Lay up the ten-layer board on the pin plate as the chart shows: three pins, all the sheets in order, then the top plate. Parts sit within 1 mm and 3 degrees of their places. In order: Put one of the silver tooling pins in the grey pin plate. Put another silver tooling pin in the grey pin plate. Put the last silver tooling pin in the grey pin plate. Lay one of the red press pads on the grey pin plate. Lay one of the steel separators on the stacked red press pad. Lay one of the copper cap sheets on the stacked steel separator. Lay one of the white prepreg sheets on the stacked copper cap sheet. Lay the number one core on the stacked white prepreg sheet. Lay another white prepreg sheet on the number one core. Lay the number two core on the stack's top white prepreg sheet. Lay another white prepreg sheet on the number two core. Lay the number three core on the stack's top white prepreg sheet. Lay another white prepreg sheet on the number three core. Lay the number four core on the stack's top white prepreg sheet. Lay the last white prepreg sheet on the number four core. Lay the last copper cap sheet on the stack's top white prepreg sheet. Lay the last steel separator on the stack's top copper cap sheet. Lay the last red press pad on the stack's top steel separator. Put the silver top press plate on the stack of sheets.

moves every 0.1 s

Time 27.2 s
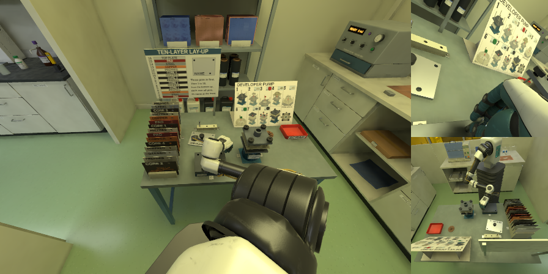C546 R523655377510598517551480584000t515539624i522554625m503552625r487548622l473551609e572614301 E448546

Rt501506498i499496498m501498499
Ri499497499
Rt500503499i499500500m500501500r500504500l499504500
Rt500496500i500506500m500508500r500511500l500507500
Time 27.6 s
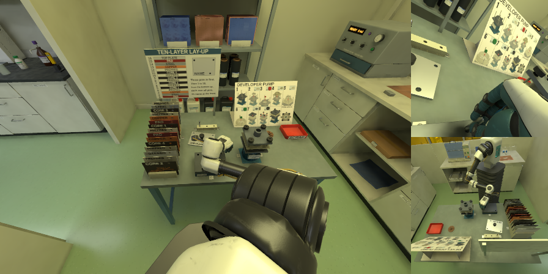C546 R523655377510598517551480584000t515539624i521555625m504553626r487549622l473551609e572613302 E448546

Rt500491500i500509500m500509500r500514501l499513500
Rt500490501i500508500m500509500r501509500l500509500
Rm500507500r500508499l499509500
Rt500497500m500504500l501505500
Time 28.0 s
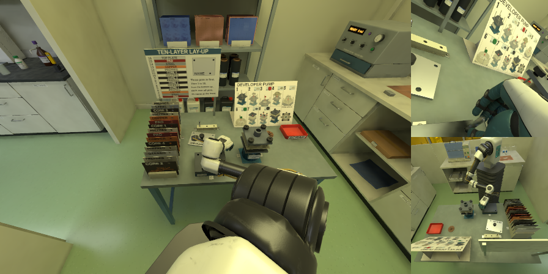C546 R523655377510598517551480584020t515529624i521564625m504563625r488562622l472564609e572613301 E448546

hold
R498497499
R498485500l500501500
R497472502501499499500
